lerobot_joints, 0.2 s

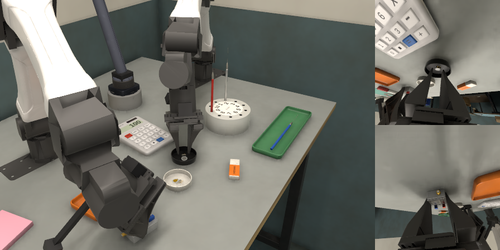R joints -14 23 103 60 56 -100, 406 -322 814, 5 57 -82, -100 9 0, 34. L joints 58 34 84 39 96 15, 316 -92 822, 29 -28 -92, 67 74 -1, 21. Camera 766 -588 1286, -57 64 -51, 75 66 -1
{"right_j1.pos": -13.6, "right_j2.pos": 23.1, "right_j3.pos": 102.8, "right_j4.pos": 59.8, "right_j5.pos": 55.7, "right_j6.pos": -100.0, "right_grip.pos": 45, "left_j1.pos": 57.6, "left_j2.pos": 33.7, "left_j3.pos": 84.0, "left_j4.pos": 39.2, "left_j5.pos": 95.7, "left_j6.pos": 14.5, "left_grip.pos": 29}

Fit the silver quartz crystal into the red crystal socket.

{"right_j1.pos": -13.6, "right_j2.pos": 23.1, "right_j3.pos": 102.8, "right_j4.pos": 59.8, "right_j5.pos": 55.7, "right_j6.pos": -100.0, "right_grip.pos": 32, "left_j1.pos": 57.6, "left_j2.pos": 34.5, "left_j3.pos": 84.0, "left_j4.pos": 38.7, "left_j5.pos": 95.8, "left_j6.pos": 14.5, "left_grip.pos": 29}
